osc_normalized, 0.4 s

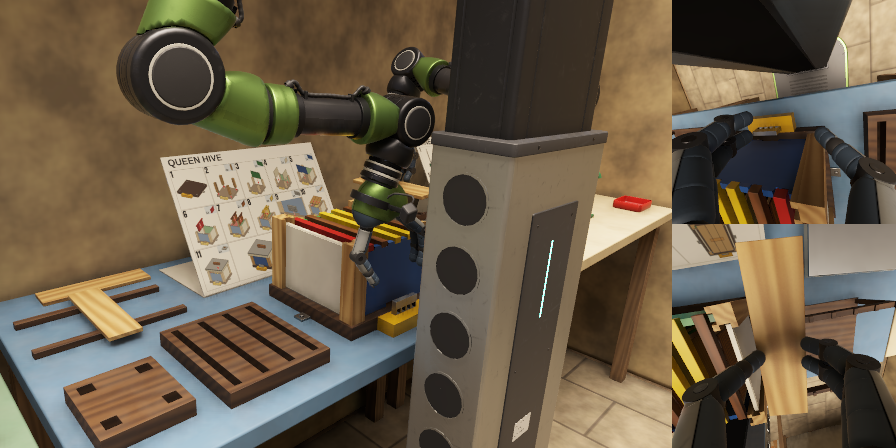R 284 -202 224, -2 -14 -99, -2 -99 14, 38, tips 0 -29 145, 12 26 147, -12 26 147. L 46 51 149, -11 -29 -95, 26 91 -31, 68, tips 0 43 146, 12 -42 146, -12 -42 147. Base. Camera -465 643 455, 71 -64 -29, -66 -75 3

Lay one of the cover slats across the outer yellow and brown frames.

[-0.253, 0.456, -0.021, 0.121, -0.022, 0.056, 0.63, 0.000, 0.000, 0.000, 0.000, 0.000, 0.000, 0.000, 0.000, 0.000, -0.002, 0.001, 0.000, 0.000, 0.000, 0.000, -0.08, 0.000, 0.000, 0.000, 0.000, 0.000, 0.000, 0.000, 0.000, 0.000, 0.000, 0.000, 0.000]
